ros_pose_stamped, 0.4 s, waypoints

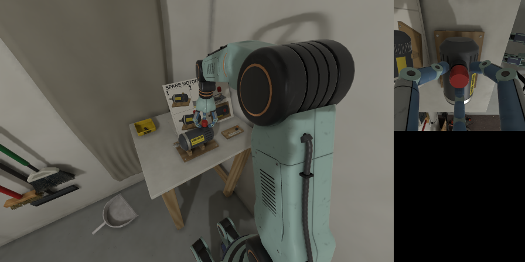R 459 -135 141, -1 0 -100, -86 52 0, 39, tips 0 -27 146, 24 14 146, -24 14 146. Base. Head -32 43. Camera 52 166 558, 62 -39 -68, -53 -85 0
pose: {position: {x: 0.4590, y: -0.1350, z: 0.1414}, orientation: {x: 0.491, y: -0.871, z: -0.001, w: 0.004}}
gripper: {position: 0.0393}
thumb: {thumb_x: 0.0000, thumb_y: -0.0275, thumb_z: 0.1462}
index: {index_x: 0.0235, index_y: 0.0139, index_z: 0.1460}
middle: {middle_x: -0.0243, middle_y: 0.0142, middle_z: 0.1462}
base: {forward: 0.0000, left: 0.0000, turn_left: 0.000}
head: {pan: -0.560, tilt: 0.751}

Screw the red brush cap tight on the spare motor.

pose: {position: {x: 0.4590, y: -0.1351, z: 0.1412}, orientation: {x: 0.487, y: -0.874, z: -0.001, w: 0.004}}
gripper: {position: 0.0313}
thumb: {thumb_x: 0.0000, thumb_y: -0.0235, thumb_z: 0.1462}
index: {index_x: 0.0205, index_y: 0.0119, index_z: 0.1460}
middle: {middle_x: -0.0213, middle_y: 0.0122, middle_z: 0.1462}
base: {forward: 0.0001, left: 0.0001, turn_left: 0.000}
